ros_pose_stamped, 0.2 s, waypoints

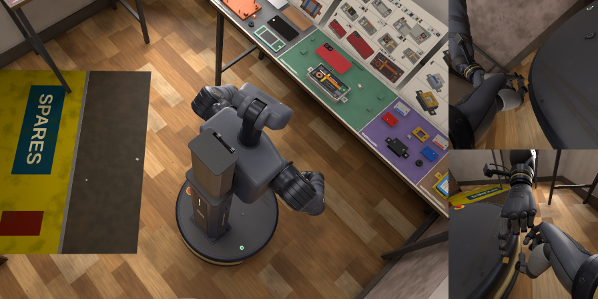R 289 -66 283, -62 19 -76, 25 97 4, 10, tips 17 29 106, 18 64 108, 7 43 75, -10 40 66, -21 39 60. L 266 -18 278, -1 -21 -98, 6 98 -21, 0, tips 32 -78 94, 29 -110 122, 5 -40 64, -10 -38 58, -22 -38 54. Base. Camera -400 -314 2164, 29 27 -92, 74 -67 4
right_pose: {position: {x: 0.2888, y: -0.0663, z: 0.2830}, orientation: {x: -0.111, y: -0.933, z: -0.062, w: 0.337}}
right_gripper: {position: 0.0097}
right_thumb: {thumb_x: 0.0171, thumb_y: 0.0290, thumb_z: 0.1062}
right_index: {index_x: 0.0176, index_y: 0.0641, index_z: 0.1076}
right_middle: {middle_x: 0.0066, middle_y: 0.0433, middle_z: 0.0746}
right_ring: {ring_x: -0.0097, ring_y: 0.0401, ring_z: 0.0659}
right_little: {little_x: -0.0213, little_y: 0.0390, little_z: 0.0597}
left_pose: {position: {x: 0.2656, y: -0.0176, z: 0.2785}, orientation: {x: -0.033, y: -0.994, z: 0.104, w: 0.003}}
left_gripper: {position: 0.0000}
left_thumb: {thumb_x: 0.0324, thumb_y: -0.0779, thumb_z: 0.0942}
left_index: {index_x: 0.0292, index_y: -0.1102, index_z: 0.1218}
left_middle: {middle_x: 0.0053, middle_y: -0.0401, middle_z: 0.0639}
left_ring: {ring_x: -0.0096, ring_y: -0.0380, ring_z: 0.0583}
left_little: {little_x: -0.0222, little_y: -0.0376, little_z: 0.0541}
base: {forward: 0.0000, left: 0.0000, turn_left: 0.000}

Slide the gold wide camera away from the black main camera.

right_pose: {position: {x: 0.2880, y: -0.0650, z: 0.2828}, orientation: {x: -0.112, y: -0.932, z: -0.062, w: 0.338}}
right_gripper: {position: 0.0105}
right_thumb: {thumb_x: 0.0172, thumb_y: 0.0289, thumb_z: 0.1062}
right_index: {index_x: 0.0177, index_y: 0.0651, index_z: 0.1075}
right_middle: {middle_x: 0.0066, middle_y: 0.0433, middle_z: 0.0747}
right_ring: {ring_x: -0.0105, ring_y: 0.0397, ring_z: 0.0658}
right_little: {little_x: -0.0215, little_y: 0.0389, little_z: 0.0593}
left_pose: {position: {x: 0.2637, y: -0.0210, z: 0.2782}, orientation: {x: -0.034, y: -0.994, z: 0.103, w: 0.003}}
left_thumb: {thumb_x: 0.0330, thumb_y: -0.0777, thumb_z: 0.0941}
left_index: {index_x: 0.0291, index_y: -0.1101, index_z: 0.1218}
left_middle: {middle_x: 0.0053, middle_y: -0.0402, middle_z: 0.0639}
left_ring: {ring_x: -0.0097, ring_y: -0.0381, ring_z: 0.0582}
left_little: {little_x: -0.0212, little_y: -0.0376, little_z: 0.0541}
base: {forward: 0.0000, left: 0.0000, turn_left: 0.001}
